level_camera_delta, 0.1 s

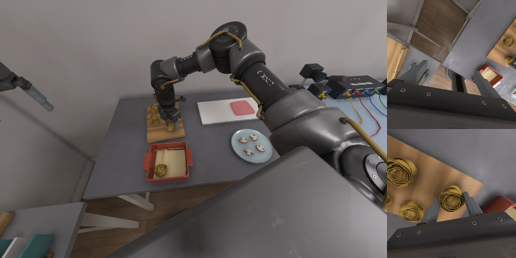R -115 525 444, 0 100 0, 78 0 -63, 55. L -470 249 253, 0 100 0, 90 0 44, 110. Base. Head -26 52. Camera 571, 0 78 62, 100 0 0

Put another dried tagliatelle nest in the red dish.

R505465473500500500499 L500500499 B500500500
